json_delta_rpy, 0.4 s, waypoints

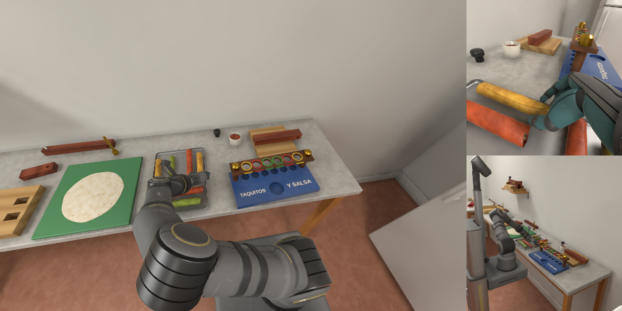R 440 203 22, 62 0 -78, 0 -100 0, 17, tips 13 18 105, 13 60 105, 5 37 62. Base. Head -10 50. Camera 15 147 629, 63 -11 -77, -17 -99 0

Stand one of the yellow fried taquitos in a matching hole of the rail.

{"arm": {"position": {"x": 0.7, "y": -1.3, "z": 0.9}, "rotation": {"roll": 0.0, "pitch": -0.4, "yaw": -0.5}, "grip": 0.11, "thumb": {"thumb_x": 0.0, "thumb_y": 6.0, "thumb_z": 0.0}, "index": {"index_x": 0.0, "index_y": -5.0, "index_z": 0.0}, "middle": {"middle_x": 0.6, "middle_y": 0.0, "middle_z": 0.2}}, "base": {"forward": 0.0, "left": -0.5, "turn_left": 0.0}, "head": {"pan": 0.1, "tilt": 0.0}}
